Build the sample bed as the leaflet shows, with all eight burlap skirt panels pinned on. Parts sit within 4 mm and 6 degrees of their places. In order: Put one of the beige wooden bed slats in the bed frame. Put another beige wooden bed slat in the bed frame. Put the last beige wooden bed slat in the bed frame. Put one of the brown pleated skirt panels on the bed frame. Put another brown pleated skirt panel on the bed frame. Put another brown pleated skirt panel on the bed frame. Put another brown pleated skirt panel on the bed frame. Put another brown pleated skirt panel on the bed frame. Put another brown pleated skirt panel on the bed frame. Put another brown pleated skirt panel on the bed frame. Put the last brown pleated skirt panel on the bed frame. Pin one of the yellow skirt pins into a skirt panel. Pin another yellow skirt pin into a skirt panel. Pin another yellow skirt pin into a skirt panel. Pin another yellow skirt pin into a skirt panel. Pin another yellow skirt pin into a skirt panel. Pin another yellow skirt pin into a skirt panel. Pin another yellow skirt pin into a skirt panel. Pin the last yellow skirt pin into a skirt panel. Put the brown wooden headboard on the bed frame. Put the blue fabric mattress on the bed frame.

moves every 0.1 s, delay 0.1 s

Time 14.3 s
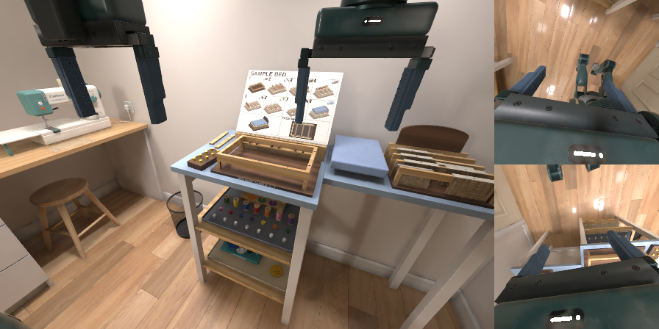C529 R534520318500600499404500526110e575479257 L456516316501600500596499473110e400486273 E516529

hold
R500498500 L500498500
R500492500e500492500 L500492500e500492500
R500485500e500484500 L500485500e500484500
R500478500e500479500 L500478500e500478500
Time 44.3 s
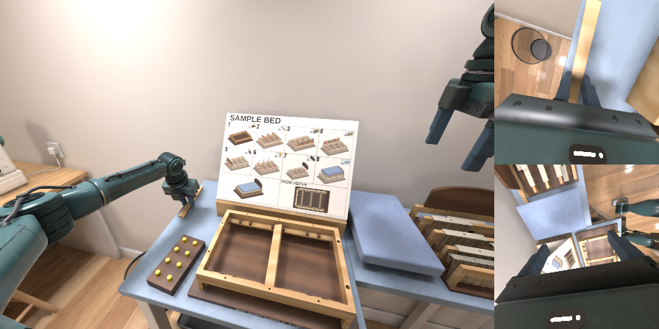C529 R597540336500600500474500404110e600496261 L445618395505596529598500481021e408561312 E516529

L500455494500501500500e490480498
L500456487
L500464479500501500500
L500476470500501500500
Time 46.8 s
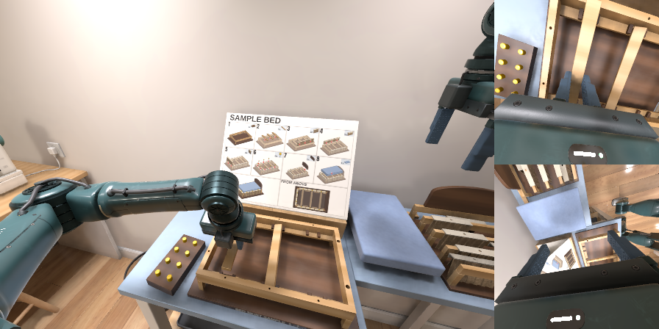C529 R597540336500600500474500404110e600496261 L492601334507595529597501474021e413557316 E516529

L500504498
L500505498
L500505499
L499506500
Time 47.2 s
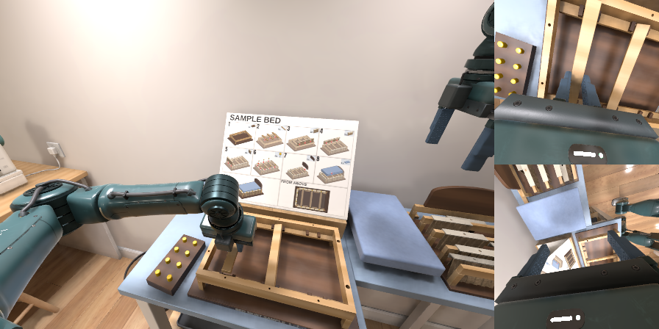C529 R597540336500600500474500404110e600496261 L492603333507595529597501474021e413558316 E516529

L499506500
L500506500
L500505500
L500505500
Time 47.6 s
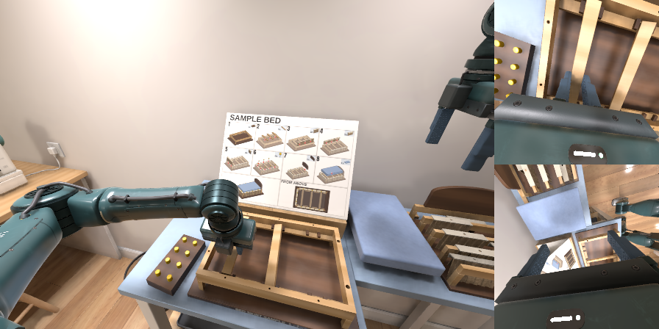C529 R597540336500600500474500404110e600496261 L492606333507596529597501474021e413559316 E516529

L500505500
L500505500
L500505500
L500505500
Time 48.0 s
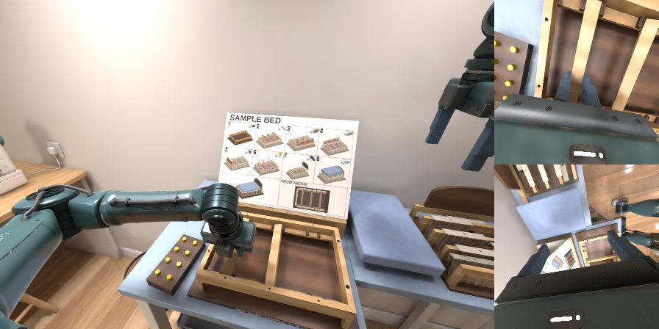C529 R597540336500600500474500404110e600496261 L492608333507595529597501474021e413560316 E516529

L500505500
L500500500
hold
hold
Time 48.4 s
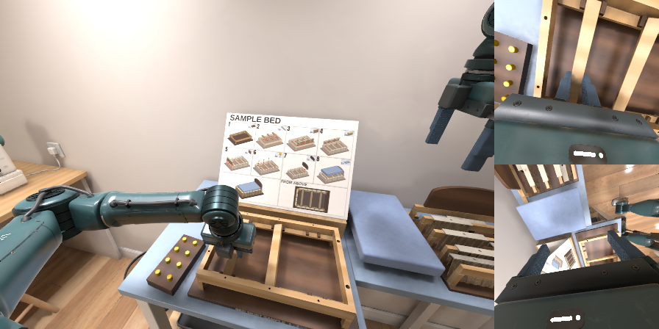C529 R597540336500600500474500404110e600496261 L492608333507595529597501474021e413561315 E516529

hold
hold
hold
L500500500500500500512
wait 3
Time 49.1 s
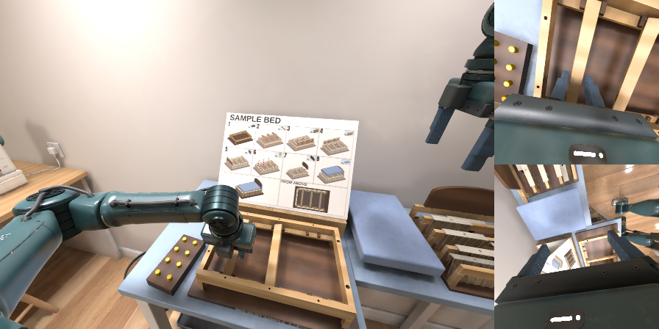C529 R597540336500600500474500404110e600496261 L492608333507595529597501474033e413561315 E516529

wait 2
L500488500500500500517
L500475500
L500463501500501499500
L499457502
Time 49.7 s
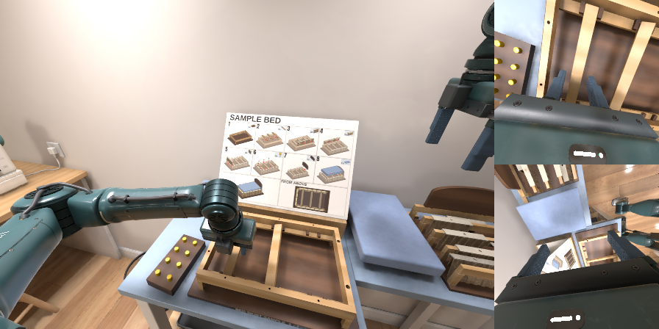C529 R597540336500600500474500404110e600496261 L492604333507595529597501474045e413559316 E516529

L497457504501501499500
L495462505502501499500
L492468507
L490473509501501500500
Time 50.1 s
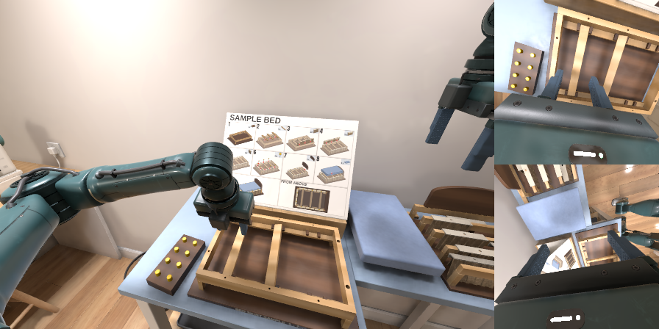C529 R597540336500600500474500404110e600496261 L491586334509595530596500472050e412551317 E516529

L489479512501501500500
L486485514502501500500e487490494
L483493517
L481499518501500499500
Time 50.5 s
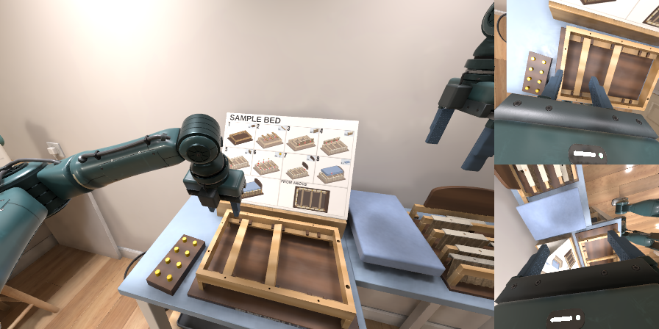C529 R597540336500600500474500404110e600496261 L486577339509594532596500471050e409547315 E516529

L485508515
L490514510
L495511504
hold
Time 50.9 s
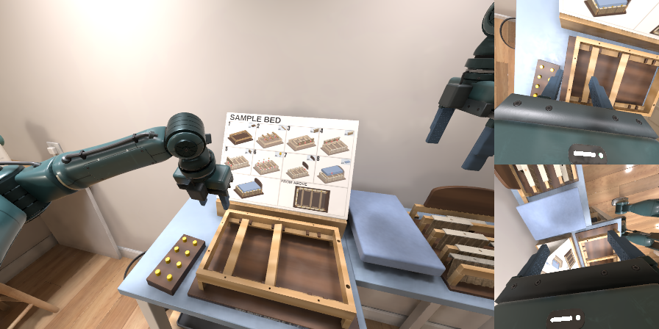C529 R597540336500600500474500404110e600496261 L480579345510594533596499471050e403548312 E516529

L500500500
hold
hold
B500498500
B501494500
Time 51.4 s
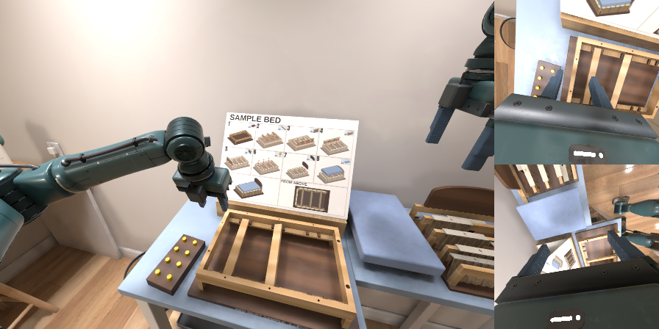C529 R597540336500600500474500404110e600496261 L480580345510594533596500471050e402548311 E516529

B501489501
B501484501
B501480501
B502476501
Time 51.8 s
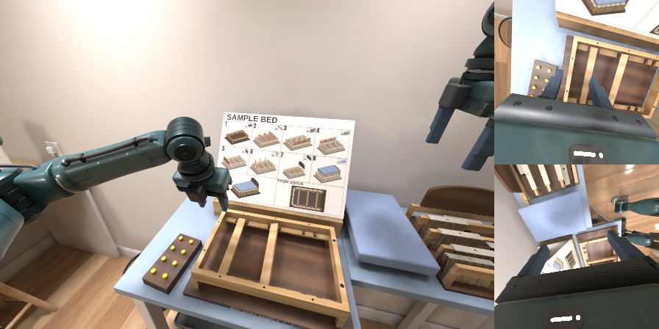C529 R597540336500600500474500404110e600496261 L480580345510594533596500471050e403548311 E516529

B503473502
B503469502
B503467502
B502465501
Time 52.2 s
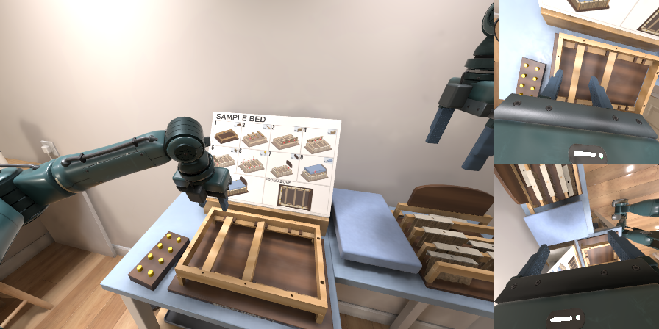C529 R597540336500600500474500404110e600496261 L480580345510594533596500471050e403548311 E516529

B503463502
B503461502
B503461502
B503461502
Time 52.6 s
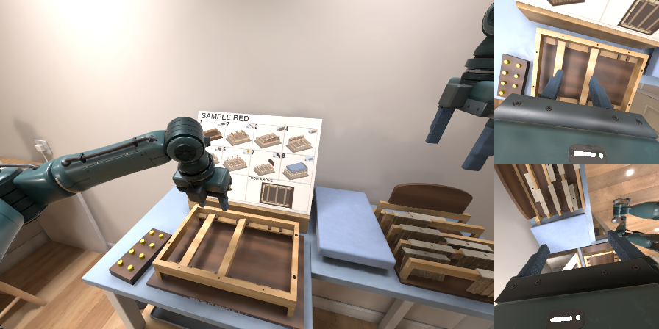C529 R597540336500600500474500404110e600496261 L480580345510594533596500471050e403548311 E516529

B503461502
B503462502
B503464502
B503467502
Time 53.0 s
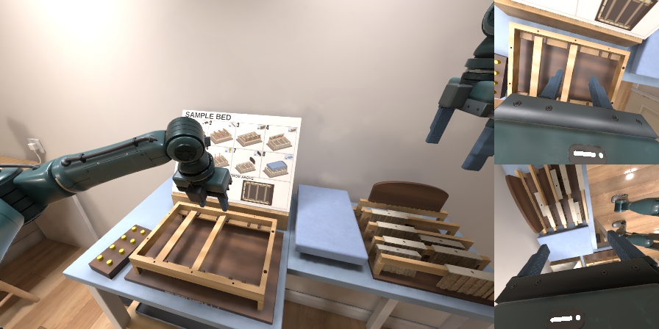C529 R597540336500600500474500404110e600496261 L480580345510594533596500471050e402548311 E516529

B503469502
B503472502
B502475501
B501479501
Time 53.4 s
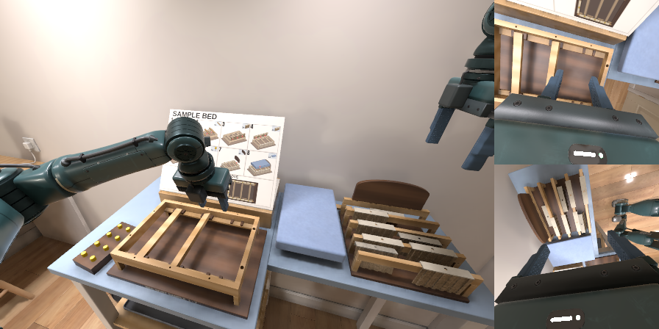C529 R597540336500600500474500404110e600496261 L480580345510594533596500471050e402548311 E516529

B501484501
B501488501
B501493500
B501496500
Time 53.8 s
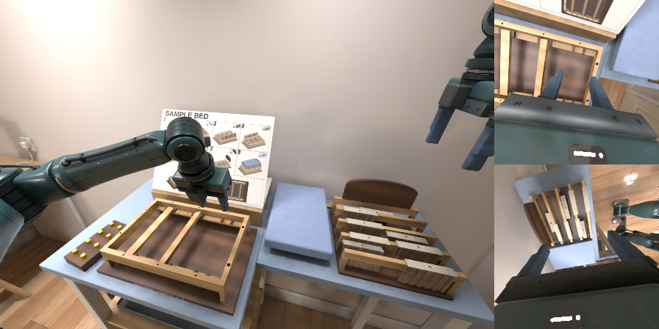C529 R597540336500600500474500404110e600496261 L480580345510594533596500471050e402548312 E516529

B502497500
B504493500
B507488501
B511482501
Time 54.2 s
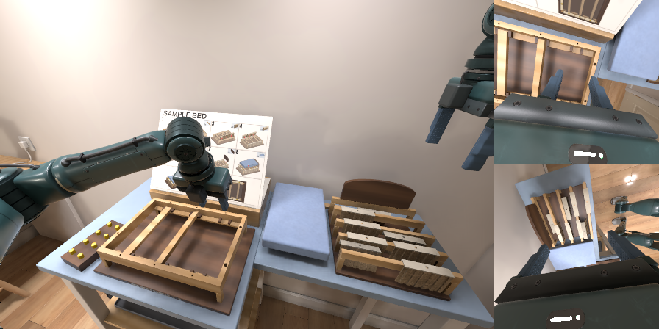C529 R597540336500600500474500404110e600496261 L480580345510594533596499471050e403548311 E516529

B514478501
B517474501
B519470502
B521467502
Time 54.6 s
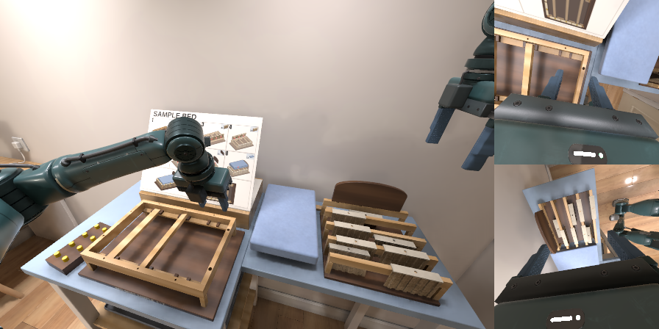C529 R597540336500600500474500404110e600496261 L480580345510594533596500471050e403548311 E516529

B523465502
B524463502
B524462503
B524462503
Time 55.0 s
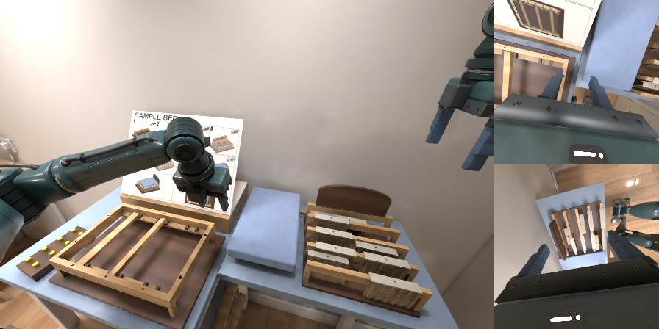C529 R597540336500600500474500404110e600496261 L480580345510594533596500471050e403548311 E516529

B524462502
B524463502
B522466502
B520469502
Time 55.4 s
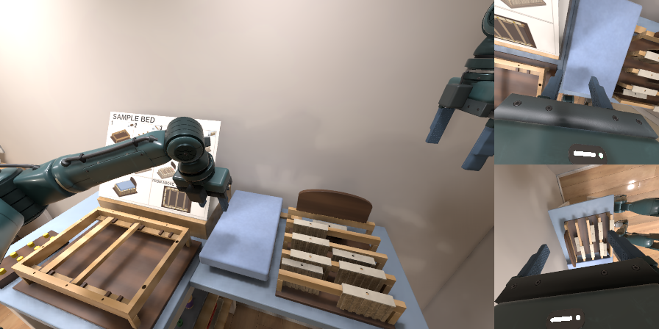C529 R597540336500600500474500404110e600496261 L480580345510594533596500471050e402548311 E516529

B518471501
B516475501
B514479501
B510484501
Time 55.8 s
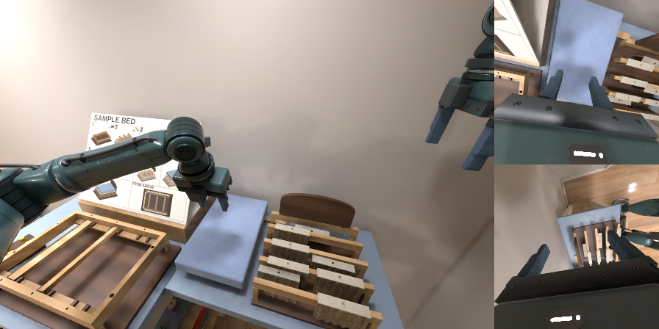C529 R597540336500600500474500404110e600496261 L480580345510594533596500471050e402548311 E516529

B507489501
B504494501
hold
hold
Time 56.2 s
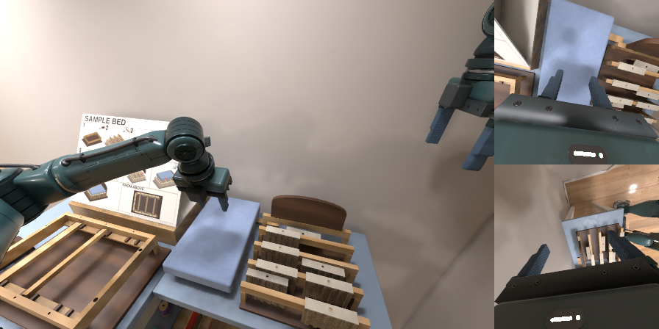C529 R597540336500600500474500404110e600496261 L480580345510594533596500471050e402548312 E516529

hold
hold
hold
E501502
E513518
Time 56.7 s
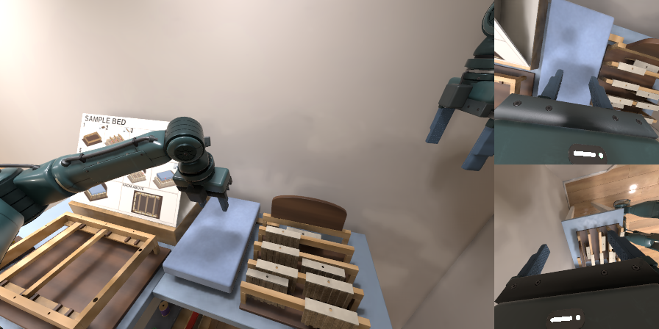C529 R597540336500600500474500404110e600496261 L480580345510594533596500471050e402548311 E516529

E532546
E551573
E559585
E550573
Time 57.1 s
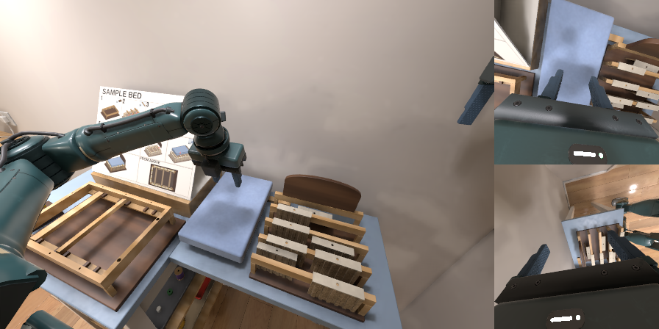C537 R608537327500600500464500407110e603493252 L492577348513594531592500462050e411545322 E521537

hold
hold
hold
hold
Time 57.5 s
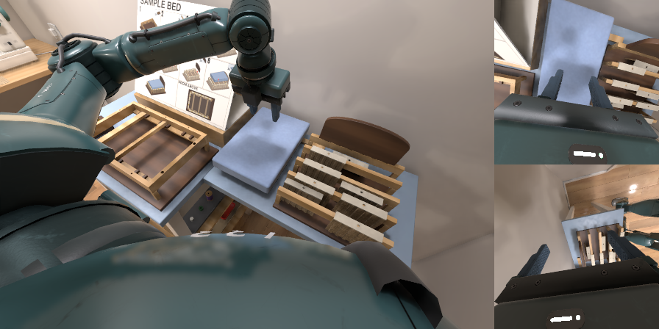C551 R623532310500600500449500414110e605488238 L512572351519594529585500447050e428540339 E531551

hold
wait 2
L506500510
L512500521
L519501532
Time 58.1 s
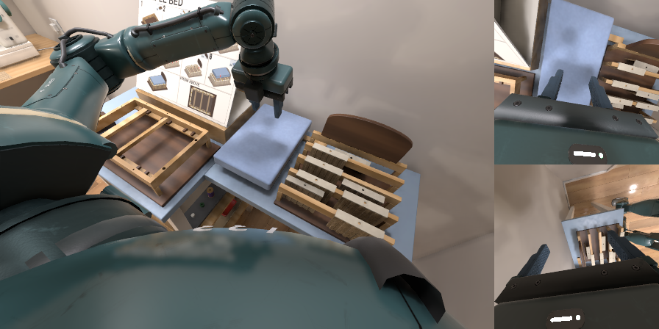C551 R623532310500600500448500414110e606488238 L513572353519594529584500446050e430540340 E531552

L523501539
L525501542500501500500
L524501543
L521503539
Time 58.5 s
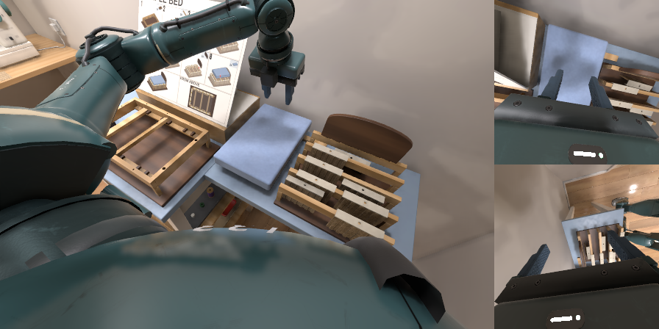C551 R623532310500600500448500414110e605488238 L522572368519594528584500446050e439540342 E531552

L519506533
L516510527e522499502
L514514523501501500500e518500501
L512519520
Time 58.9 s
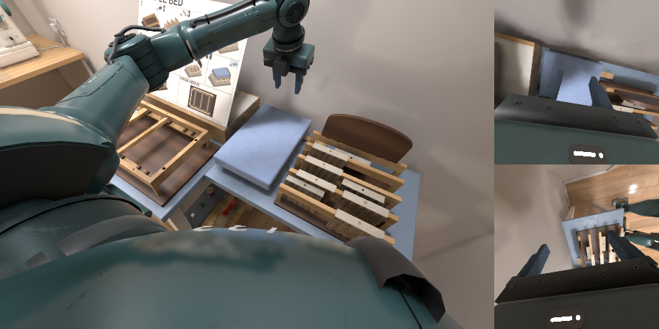C551 R623532310500600500448500414110e605488238 L530574382519594528584500446050e450540343 E531552

L510524516
L507529512
L505531509
L502529505500500500500
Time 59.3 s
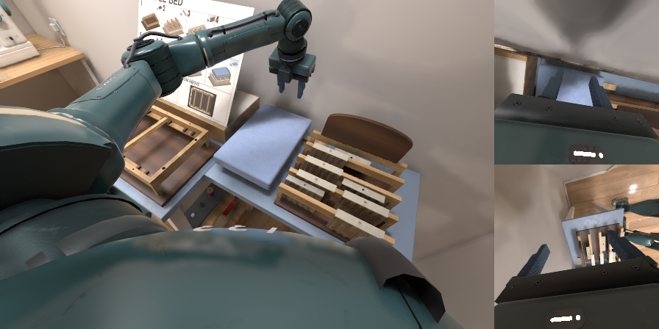C552 R623531310500600500448500414110e605488238 L535583389519594529583500445050e456543343 E531552

L501525502
L500515501
hold
L500500500
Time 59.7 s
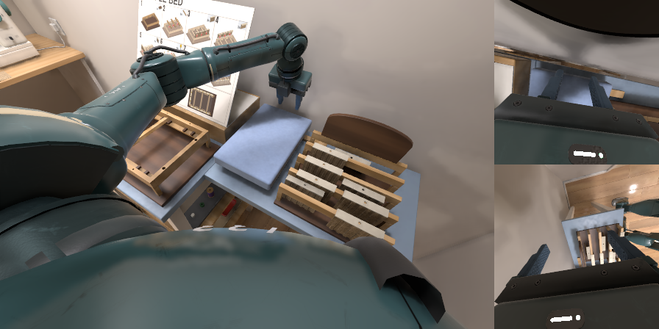C552 R623531310500600500448500414110e605488238 L536593391519594529583500445050e457548342 E531552

hold
L500501500
L501506503
L502513505
L503517506
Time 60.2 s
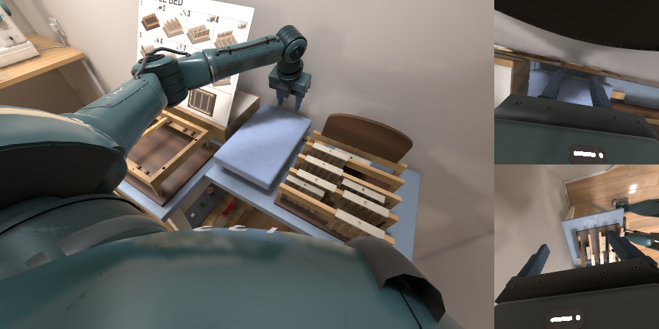C551 R623531310500600500448500414110e605488238 L536595392519594529583500445050e457548342 E531552

L504517505
L502513502
L499511498
L496507493
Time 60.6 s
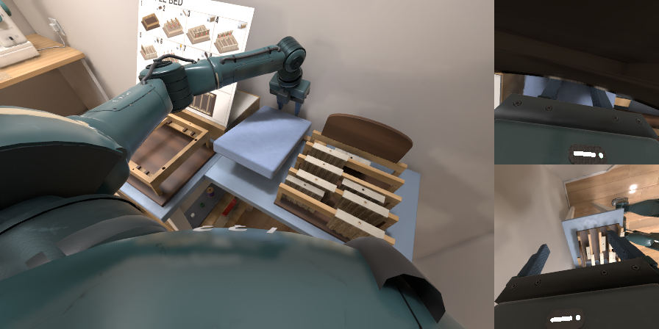C551 R623531310500600500448500414110e605488238 L537601393519594529583500444050e460551342 E531552

L493503490
L492501489
L492501488e488498501
L492502488
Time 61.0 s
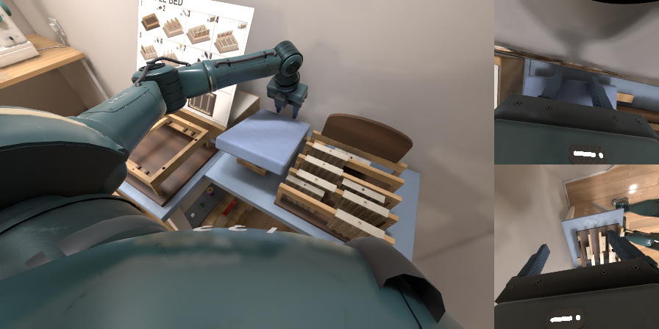C551 R623531310500600500448500414110e605488238 L535602390519594529583501444050e456552342 E531552

L492502487
L492503487499499501500
L492504487
L491505487499500501500
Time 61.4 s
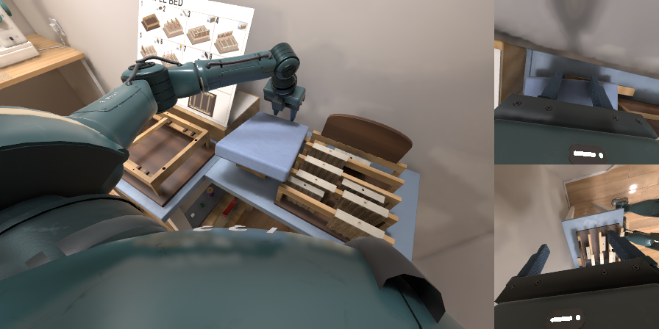C551 R623532310500600500448500414110e606488238 L532601385519594530584501445050e451552342 E531552

L491505487
L491505488
L492504489
L494504492
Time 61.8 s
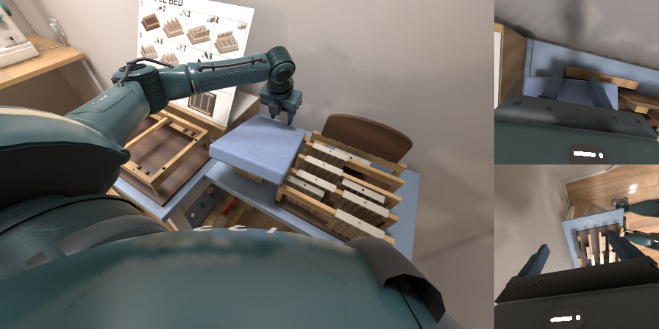C551 R623532310500600500448500414110e606488238 L529601381519594530583500445050e447552341 E531552

hold
hold
hold
L500504498499502501500
